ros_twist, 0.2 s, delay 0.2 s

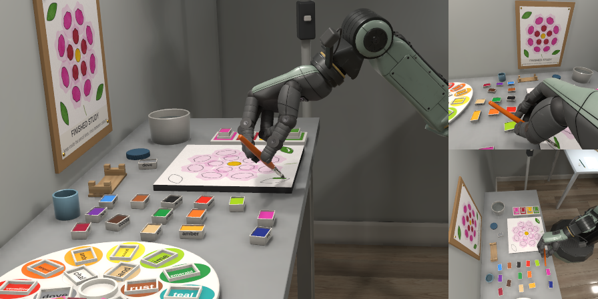R 578 321 89, 20 54 -82, 94 -35 0, 6, tips 20 42 149, 31 66 150, 8 68 150, -14 52 68. Camera 356 1390 425, 25 -93 -29, -97 -24 -5

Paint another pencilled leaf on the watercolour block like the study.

twist: {linear: {x: 0.032, y: 0.041, z: 0.001}, angular: {x: 0.00, y: 0.00, z: 0.00}}
gripper: {position: 0.000}
thumb: {thumb_x: 0.000, thumb_y: 0.000, thumb_z: 0.000}
index: {index_x: 0.000, index_y: 0.000, index_z: 0.000}
middle: {middle_x: 0.000, middle_y: 0.000, middle_z: 0.000}
ring: {ring_x: 0.000, ring_y: 0.000, ring_z: 0.000}
